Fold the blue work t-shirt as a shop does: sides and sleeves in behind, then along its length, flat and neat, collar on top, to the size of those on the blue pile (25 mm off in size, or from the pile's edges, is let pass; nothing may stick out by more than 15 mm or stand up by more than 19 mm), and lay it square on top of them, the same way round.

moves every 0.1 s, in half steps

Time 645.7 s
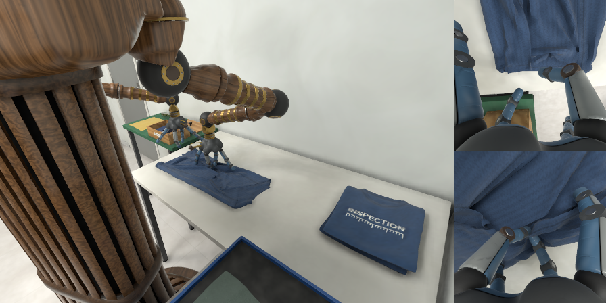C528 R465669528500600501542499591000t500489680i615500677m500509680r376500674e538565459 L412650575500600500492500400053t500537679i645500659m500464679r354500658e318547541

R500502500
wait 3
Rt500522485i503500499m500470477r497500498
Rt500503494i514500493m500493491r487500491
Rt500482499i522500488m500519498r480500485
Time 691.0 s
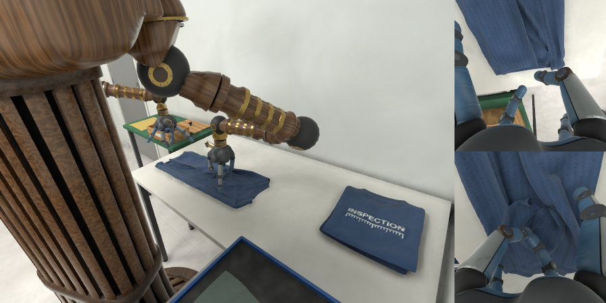C528 R478663492495600501600505494000t500491676i616500677m499504673r384500677e551577415 L399643562500600500483500402030t500525679i645500658m500475679r360500663e302543537

hold
Rt500501502m500503505
Rt500504499m500499501
Rt500511494i499500501m500486492r501500501
R499498498t500520488i492500506m500474482r508500506
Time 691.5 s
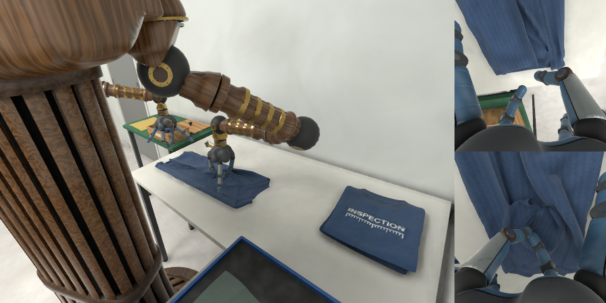C528 R478663492495600501600505494000t500492679i645500658m500508679r355500659e551577415 L399643562500600500483500402030t500525679i645500658m500475679r360500663e302543537

hold
Rt500513493i493500505m500483489r507500505
R498498501t500506494i498500501m500489491r502500501
R497498503500502496500t500491499i504500497m500505497r496500497
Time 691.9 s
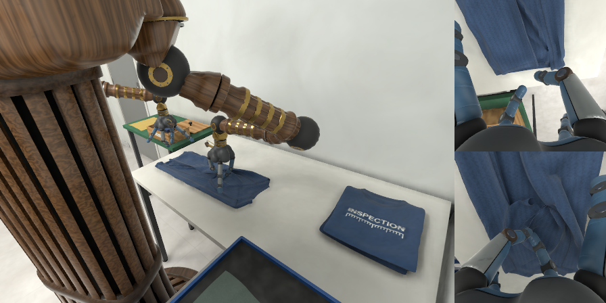C528 R478663492495600501600505494000t500494679i637500665m500507678r363500665e551577415 L399643561500600500483500402030t500525679i645500658m500475679r360500663e302543537

R495496504t500477502i508500494m500523503r492500494
R494496507500502496500t500481501m500523502
R496498506500502494500t500484501i506500495m500519503r494500495
R498498505500504494500
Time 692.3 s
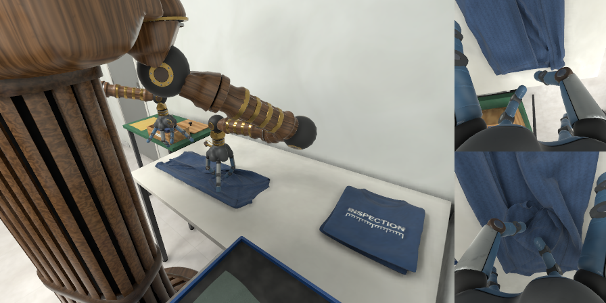C528 R478663494499600500600501493035t500473679i644500659m500527679r356500659e550578419 L399643562500600500483500402030t500525679i646500658m500475679r360500663e302543537

Rt500497500
R501500502m500501500
R502502499m500499500
R502504499t500501500
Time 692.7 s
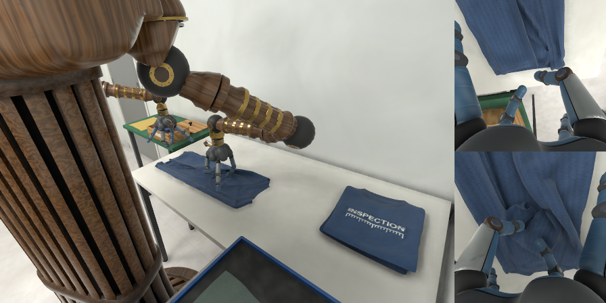C528 R478663495500600500600500491041t500470679i646500657m500530679r354500657e549578420 L399643561500600500483500402030t500525679i645500658m500475679r360500663e302543537

R502508499
R499508498t500501500m500499500
R499510498
R499510498
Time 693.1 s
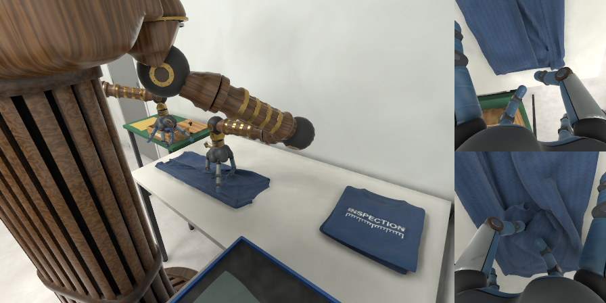C528 R478665495500600500600500491039t500471679i646500657m500529679r354500657e549579419 L399643562500600500483500402030t500525679i645500658m500475679r360500663e302543537

R499510498
R498512496
R499512498
R499508498
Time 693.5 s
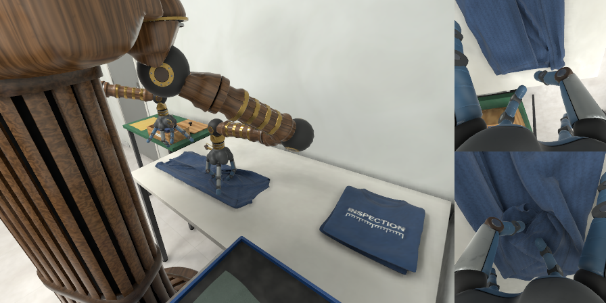C528 R478668495500600500600500491038t500471679i646500657m500529679r354500657e548580419 L399643562500600500483500402030t500525679i646500658m500475679r360500663e302543537

R499504498
hold
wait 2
R501500497t500504500m500496500
R502500499t500505500m500495500
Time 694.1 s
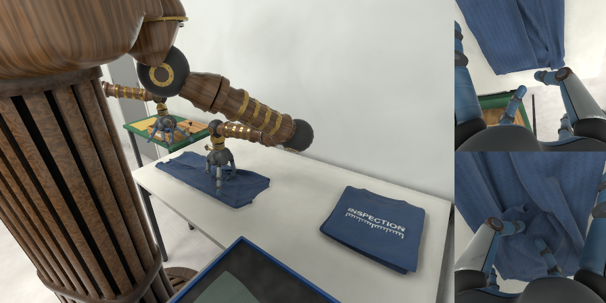C528 R478669495500600500600500491038t500471679i646500657m500529679r354500657e548580419 L399643562500600500483500402030t500525679i645500658m500475679r360500663e302543537

R504500498t500505500m500495500
Rt500505500m500495500
R504500498t500505500m500494500e503492507
R504500498t500505500e503492507
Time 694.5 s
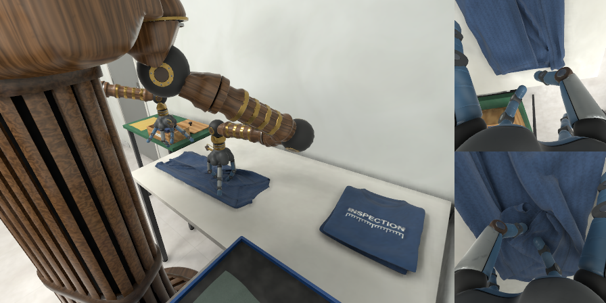C528 R479669495500600500600500491026t500477679i646500657m500523679r354500657e549580419 L399643561500600500483500402030t500525679i645500658m500475679r360500663e302543537

R504500498t500505500m500494500e502496504
R503498497t500505500m500494500
R504498498t500505500m500494500
R504500498t500506499m500493499
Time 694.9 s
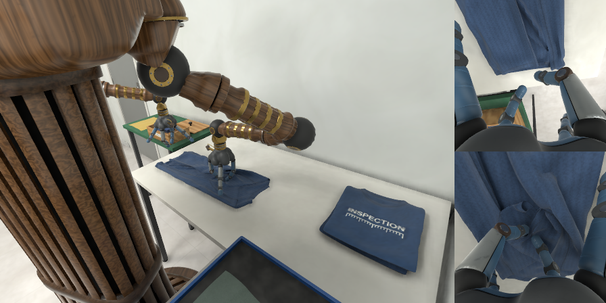C528 R480669495500600500600500491013t500484679i646500657m500516680r354500657e549579418 L399643561500600500483500402030t500525679i646500658m500475679r360500663e302543537

R504500498t500506500m500493499
R504500498t500505500m500493499
R506500498t500505500m500494500
R506500498t500506499m500493500
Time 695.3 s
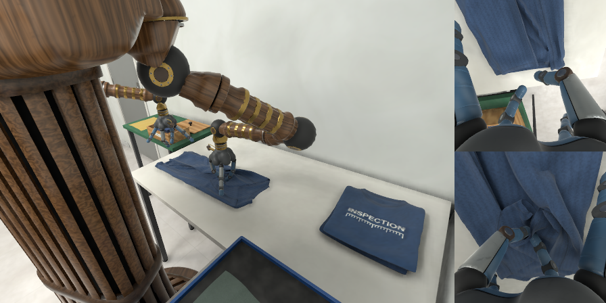C528 R481669495500600500600500491003t500489680i646500657m500511680r354500657e550578418 L399643561500600500483500402030t500525679i645500658m500475679r360500663e302543537

Rt500507499m500492501
Rt500504498
Rt500515492i497500503m500482490r503500503
Rt500525485i493500506m500468480r507500506
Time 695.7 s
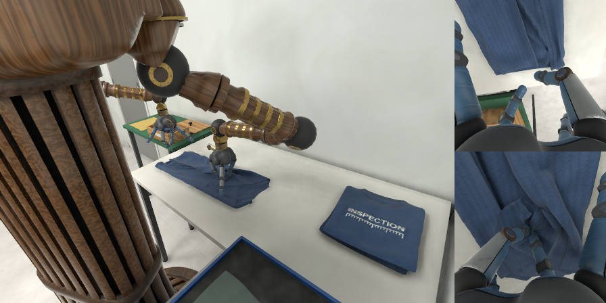C528 R482668494500600500600500491000t500487682i646500657m500506682r354500658e550578418 L399643561500600500483500402030t500525679i645500658m500475679r360500663e302543537

Rt500531480i492500506m500460472r508500506
Ri492500506r508500506
Ri492500506r508500506
Ri492500505r508500505
